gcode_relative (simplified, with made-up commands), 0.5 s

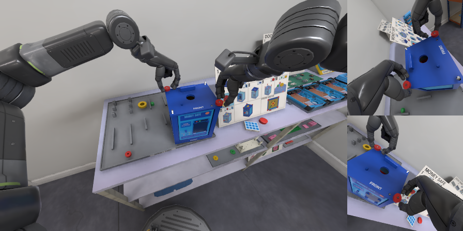R 486 -78 221, 1 -2 -100, 93 36 1, 24, tips 15 27 125, 22 63 124, 6 67 125, -10 40 66, -21 39 59. L 533 120 218, 1 -1 -100, -67 74 -1, 29, tips 13 -22 125, 24 -66 125, 6 -67 125, -10 -40 66, -22 -39 59. Base. Head 12 38. Camera 154 16 471, 67 16 -73, 20 -98 -3

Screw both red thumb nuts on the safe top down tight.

T1 G91 G1 X0.4 Y0.4 Z0.3 A0.2 B0.2 C2.1 S16.6
T1 M100 (thumb) 0.2 -4.0 0.3
T1 M100 (index) 0.2 -6.9 0.9
T1 M100 (middle) 0.0 -8.1 0.1
T2 G91 G1 X0.5 Y0.8 Z0.1 A-0.3 B0.2 C2.0 S6.2
T2 M100 (index) 0.1 7.5 0.1
T2 M100 (middle) 0.0 8.1 0.1
